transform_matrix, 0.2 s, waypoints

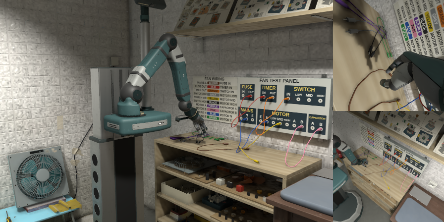R 88 482 72, 33 19 -93, -38 92 6, 13, tips 15 27 124, 15 67 125, 7 44 74. Base. Camera 1300 -798 457, -77 63 -14, 64 77 -1
matrix: -0.867 -0.376 0.326 0.088 -0.328 0.925 0.195 0.482 -0.375 0.062 -0.925 0.072; gripper: 0.013; thumb: 0.015 0.027 0.124; index: 0.015 0.067 0.125; middle: 0.007 0.044 0.074
base: 0.000 0.000 0.000

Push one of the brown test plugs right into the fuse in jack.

matrix: -0.788 -0.463 0.405 0.102 -0.371 0.883 0.286 0.502 -0.491 0.075 -0.868 0.071; middle: 0.006 0.044 0.074
